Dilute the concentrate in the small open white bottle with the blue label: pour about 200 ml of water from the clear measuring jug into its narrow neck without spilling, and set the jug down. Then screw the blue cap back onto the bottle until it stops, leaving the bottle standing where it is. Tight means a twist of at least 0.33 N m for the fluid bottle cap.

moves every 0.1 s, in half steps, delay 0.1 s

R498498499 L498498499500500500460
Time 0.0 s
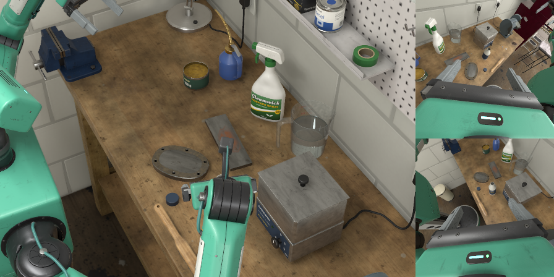C547 R499773474489568572598497518110e486802371 L430773607572553456457484411110e342821649

L503502499500500500460
L511508497502498501460
L525520494502494501470
L538530493502492501500
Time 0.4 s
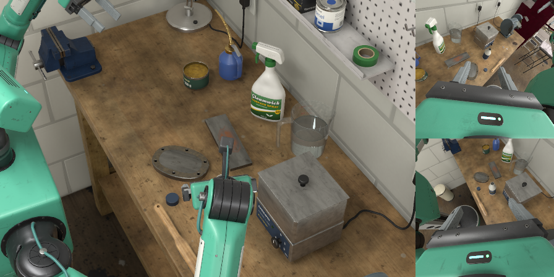C547 R499773474489568572598497518110e486802371 L432774607572554457458484411057e342821649

L554542494503490502500
L568552493504488505500
L579560491504486505500
L585564489505484503500
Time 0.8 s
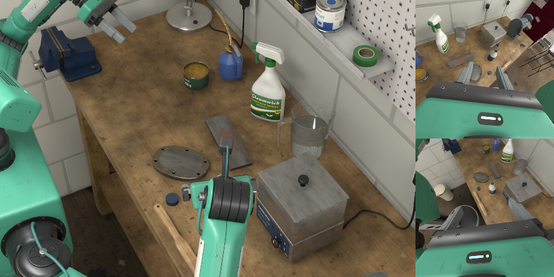C547 R499773474489568572598497518110e486802371 L445784605574556463465485407055e345821650

L586566490507484504500
L586566490506484506500e578532497
L586566490506482506500e580536493
L586568490505482503500
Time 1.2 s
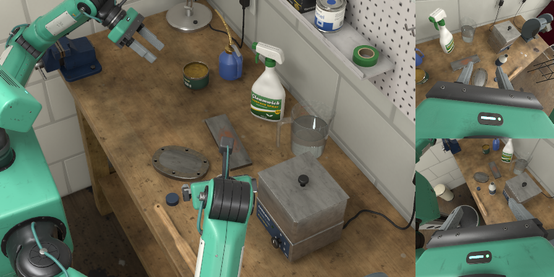C547 R499773474489568572598497518110e486802371 L463798604575560474476488404055e358825650

L585566492505484503500
L585566492506484506500
L584566491506482506500
L585568489507482504500
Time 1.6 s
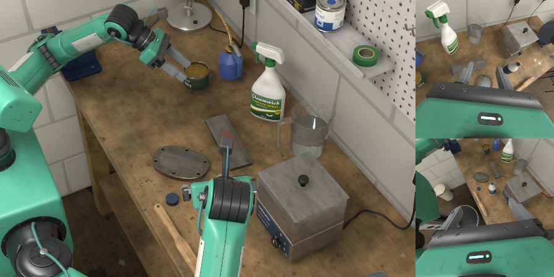C547 R499773474489568572598497518110e486802371 L481812602575564485488491401055e373832647

L585568492505484503500
L585568492505484503500
L584568494504484505500
L584566491506482506500
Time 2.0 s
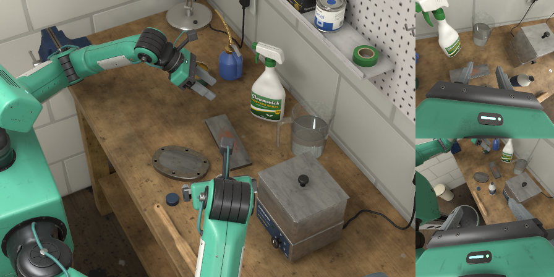C547 R499773474489568572598497518110e486802371 L499826600574567496500494400055e388838641

L582566493507482504500
L584566494505484503500
R496498500 L582566493505486503500
L580564493504486505500
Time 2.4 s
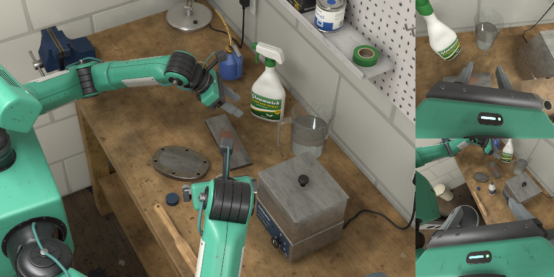C547 R499773474489568572598497518110e486802371 L517840599572569506511498401055e402843633

L570556494503488502500
L557546496502490501500
L540532497502494501500
L527520498
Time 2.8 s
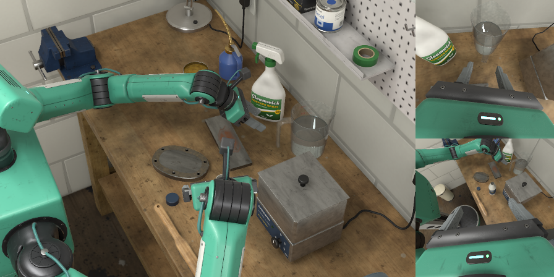C547 R499773474489568572598497518110e486802371 L531851597569571513519500402055e413846625

L514510500
hold
L497500501
hold
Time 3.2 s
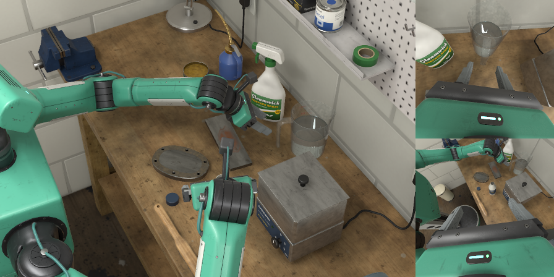C547 R499773474489568572598497518110e486802371 L534854597569571514519501402055e415847622

hold
hold
hold
L496496502
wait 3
L502502501
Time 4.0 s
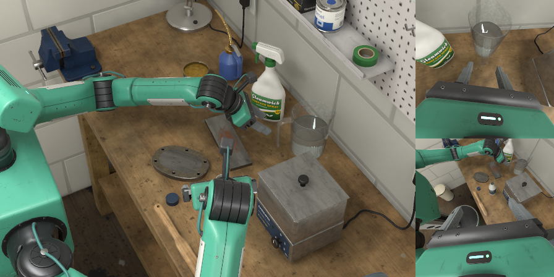C547 R499773474489568572598497518110e486802371 L534853597569571514519501402055e415847622

L507508504
L516516505
L524524508
L532532509
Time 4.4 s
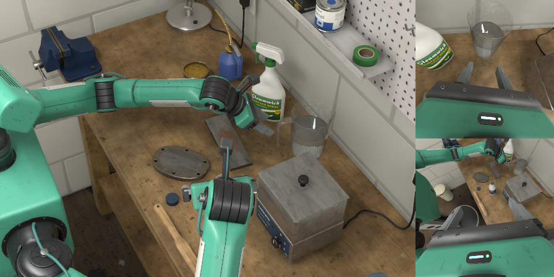C547 R499773474489568572598497518110e486802371 L537856597569571514519501402055e416847622

L538538512
L539538510
L533534511498498499500
L526526507
